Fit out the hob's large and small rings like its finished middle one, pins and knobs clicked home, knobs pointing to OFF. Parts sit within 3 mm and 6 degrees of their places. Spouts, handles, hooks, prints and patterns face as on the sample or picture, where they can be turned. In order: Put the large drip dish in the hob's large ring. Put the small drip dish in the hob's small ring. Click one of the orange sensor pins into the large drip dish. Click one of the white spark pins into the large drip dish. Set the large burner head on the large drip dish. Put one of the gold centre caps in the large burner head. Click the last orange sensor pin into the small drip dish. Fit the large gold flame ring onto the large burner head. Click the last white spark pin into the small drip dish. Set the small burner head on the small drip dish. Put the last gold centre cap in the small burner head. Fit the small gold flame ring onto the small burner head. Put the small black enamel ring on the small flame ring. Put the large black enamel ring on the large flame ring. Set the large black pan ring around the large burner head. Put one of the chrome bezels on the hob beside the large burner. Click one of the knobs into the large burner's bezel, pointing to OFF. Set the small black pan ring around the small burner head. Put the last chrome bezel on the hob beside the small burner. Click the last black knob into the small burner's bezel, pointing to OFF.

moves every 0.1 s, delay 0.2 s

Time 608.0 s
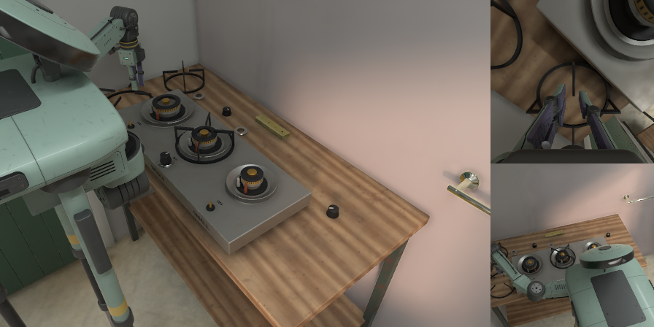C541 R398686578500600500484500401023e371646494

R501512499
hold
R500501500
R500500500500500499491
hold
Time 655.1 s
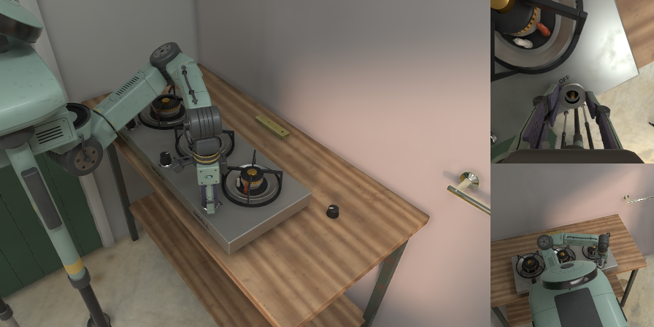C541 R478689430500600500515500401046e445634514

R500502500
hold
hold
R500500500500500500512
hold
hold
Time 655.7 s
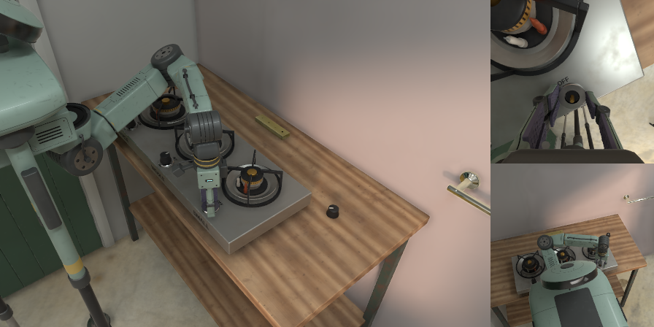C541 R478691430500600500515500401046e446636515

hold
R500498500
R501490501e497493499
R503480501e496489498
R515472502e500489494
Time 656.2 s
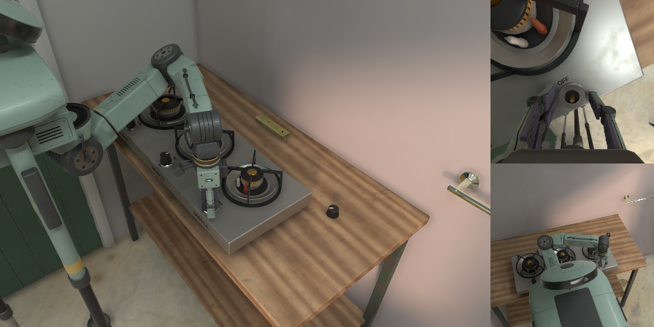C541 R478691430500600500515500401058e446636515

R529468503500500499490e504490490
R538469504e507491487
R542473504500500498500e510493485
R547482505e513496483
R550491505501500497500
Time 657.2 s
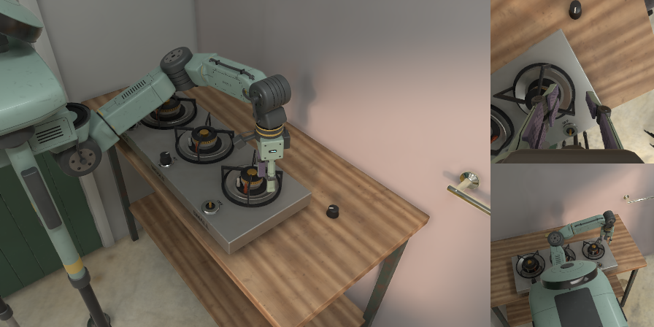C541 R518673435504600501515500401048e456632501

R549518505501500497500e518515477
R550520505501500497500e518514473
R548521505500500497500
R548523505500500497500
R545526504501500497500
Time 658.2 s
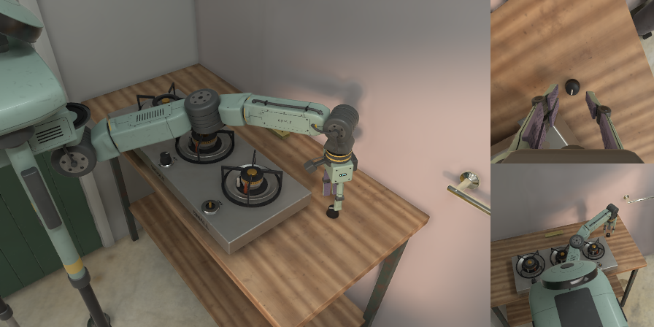C541 R562695440509600501515500401048e473648473

hold
R500501500
hold
hold
hold
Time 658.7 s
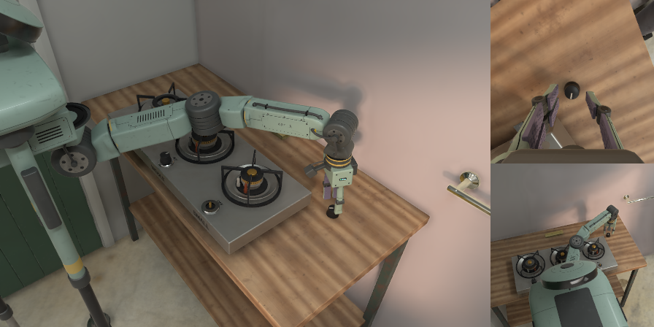C541 R562697440510599501515500401048e473649473

R500510500
R500519500e499504505
R501518501e499504504
R500511501
hold
hold
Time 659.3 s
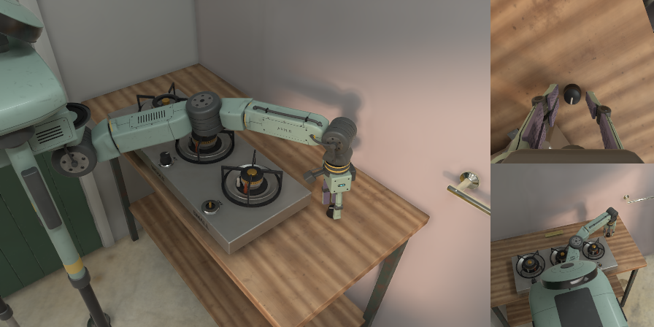C541 R562703440510599502515500401048e473651475

R500500499
R500500499500500500493
R500501500
hold
hold
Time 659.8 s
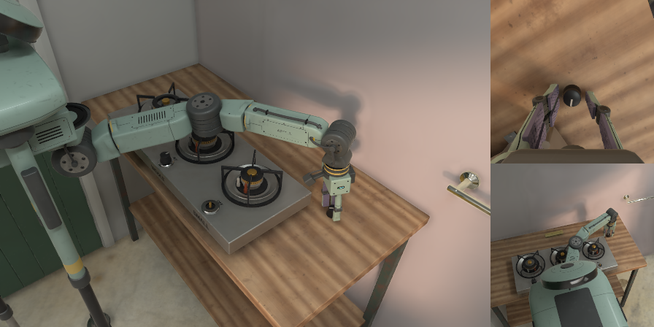C541 R562705440510599501515500401044e473652475

R500500500500500500478
hold
hold
hold
hold
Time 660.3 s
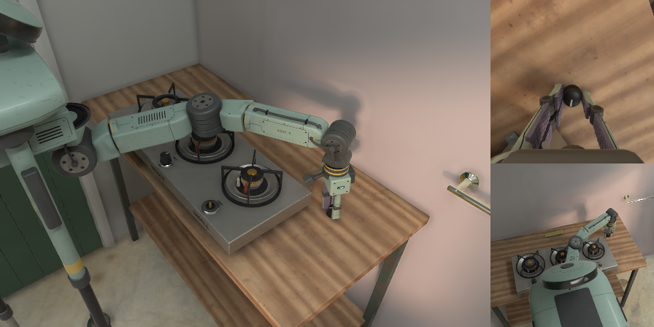C541 R562705440510599501515500401031e473652475

hold
hold
hold
R500499500
R499490500500501500500
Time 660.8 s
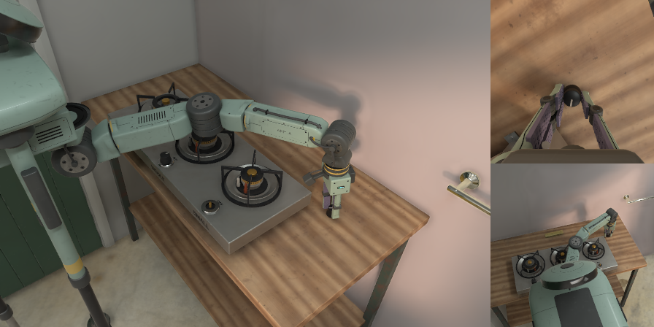C541 R562704440510599501515500401029e473652475

R496478499500503500500
R488469498500509500500
R481467498500516500500
R478469499500519500500
R477476498500519501500e490485518
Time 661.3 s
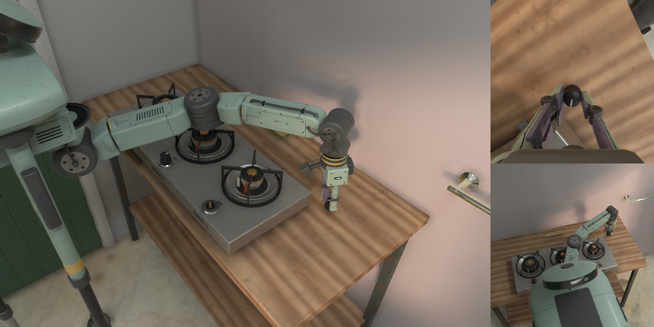C541 R559694439511599500505500400029e472648477

R477482497500519501500
R478488497500519501500
R478491498500519501500
R477492498500519500500
R477492497500519500500
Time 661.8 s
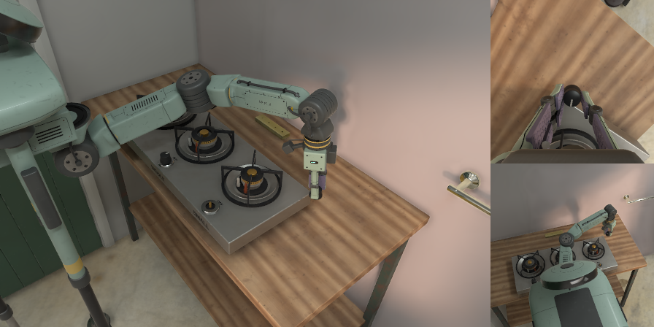C541 R546683438510599497469500405029e467641488

R477491497500519501500e491496514
R477491497500519501500e491495513
R477491498500519501500e492497512
R478492498500519501500e493499511
R477492498500519501500e493499511
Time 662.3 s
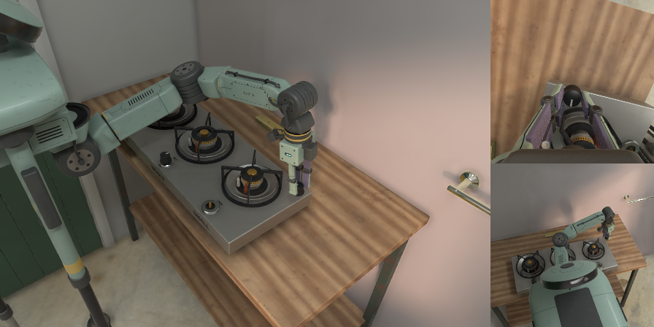C541 R533679436509599494437501422029e462640497

R477491497500519500500e493499510
R477491497500519500500e494500509
R478492498500519501500e495499507
R478492498500519501500
R477492498500519501500
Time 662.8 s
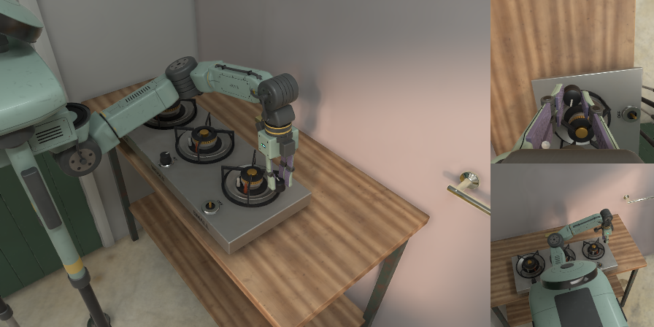C541 R521674435506599491413501450029e458639503

R477493498500518501500
R478496497500518500500
R478497497500519500500
R477498497500519501500e496502506
R477500498500519501500e492494507
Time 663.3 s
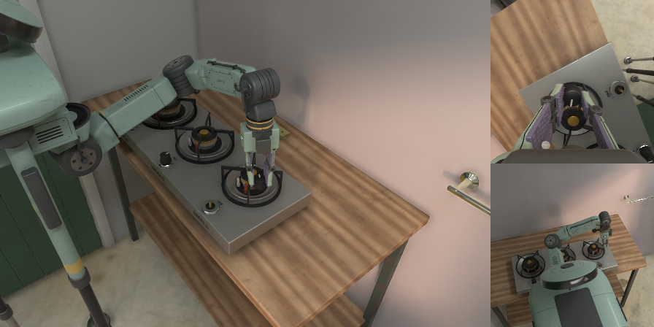C541 R508670434502599490401501484029e455640507

R478500498500519500500e490491508
R477501497500519500500e493497507
R477503498500519501500e496503506
R477505498500519501500e498506505
R477506498500519501500e493498507
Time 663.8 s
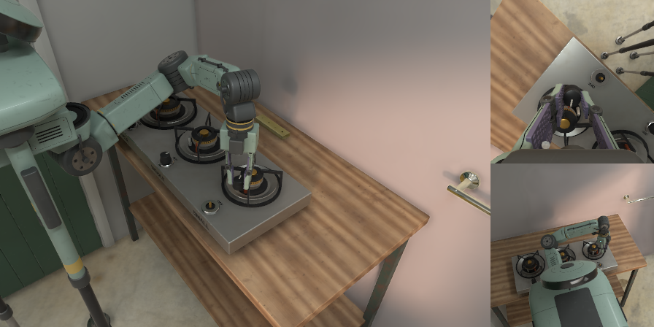C541 R495670432499599490402501521029e451639511

R478507498500519501500e492495506
R477508498500519500500e496502505
R478509497500519500500e500510505
R481512498500516500500e501511504
R485515498500512501500e501512504
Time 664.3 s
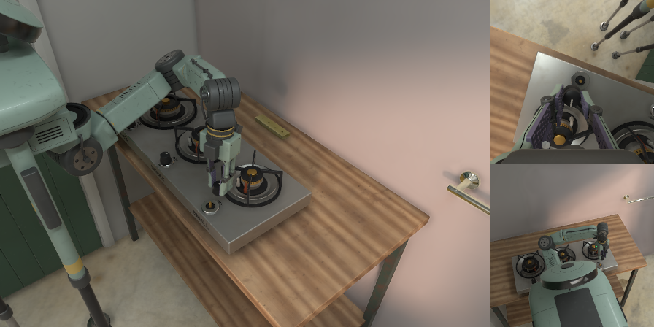C541 R484674431495599491414500551029e449639514

R493514499500506501500e501510503
R498511500e500505502
R500506500e500502501
R500502500
hold
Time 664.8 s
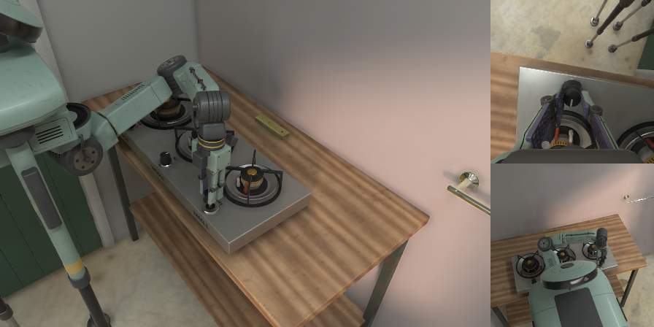C541 R478681430493599492425500566029e449644516

hold
R500506500500501500500
R500511500501501500500
R500513500
R500512499
R500511500
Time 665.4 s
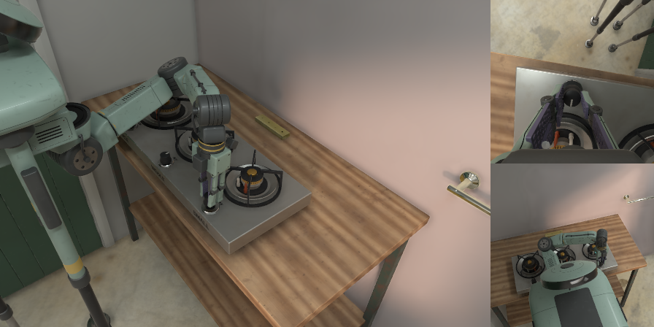C541 R478684430493599493426499567029e449646516

R500510500
R500512499
R500515499
hold
R500516499
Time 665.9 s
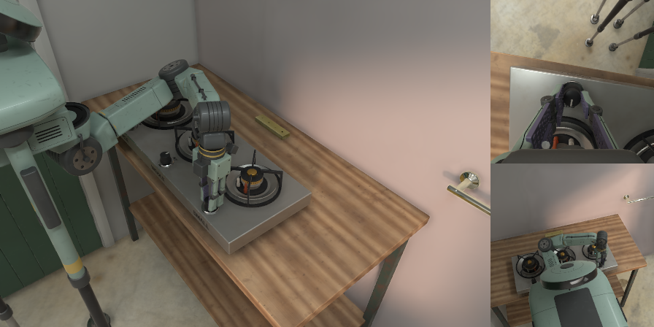C541 R478687431493600493425499567029e450648516

hold
hold
R500507499
R500500499e498497501
R499498499
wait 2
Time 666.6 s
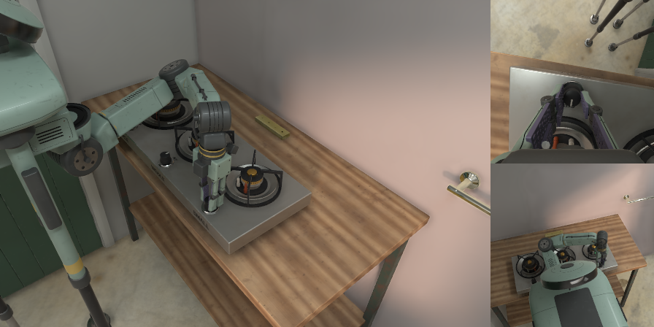C541 R478687430493600494426499567029e450648516

R500500500500500500500
hold
hold
hold
R500500500500500500513
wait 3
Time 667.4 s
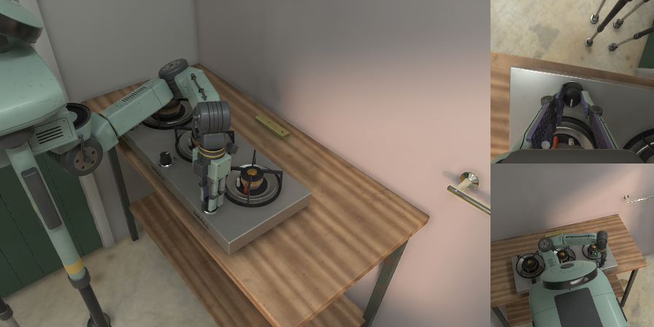C541 R478687430493600494425499567028e450647516

hold
hold
R500499500
R500492500
R500482500500500499500
R500471500502500497500
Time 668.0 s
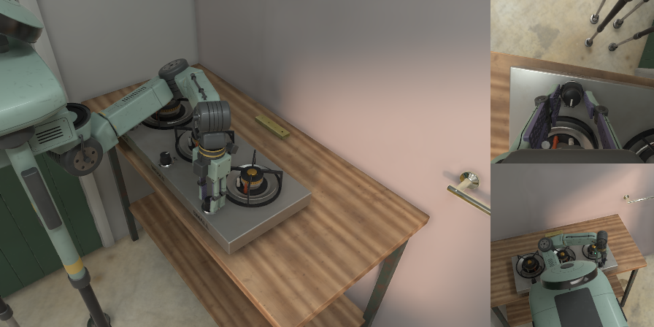C541 R478687431493600494425499567042e450647516

R501462501504500496508e498473490
R502465501504500496500e497474491
R501475501503500497500e497481493
R501489501502500498500
R500500500
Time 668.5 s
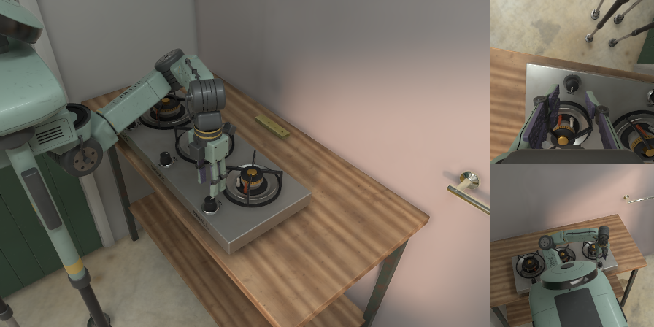C541 R478671431498600498425500567047e449637513

R500504500
hold
hold
hold
hold
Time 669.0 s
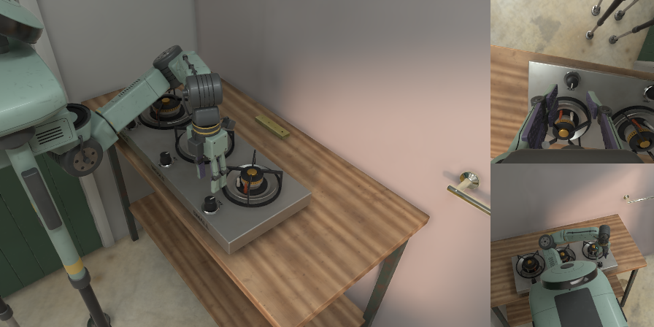C541 R479669431500600499425500567050e448635512

hold
hold
hold
hold
hold
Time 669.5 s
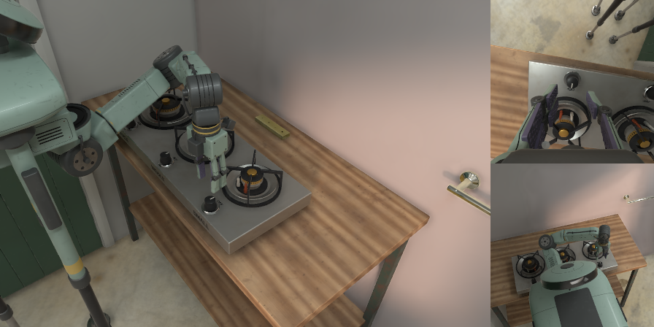C541 R479669431500600499425500567050e448635512

hold
hold
hold
hold
hold
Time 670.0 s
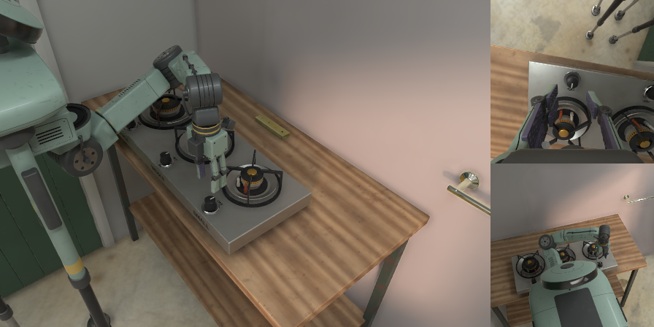C541 R479669431500600499425500567050e448635512

done
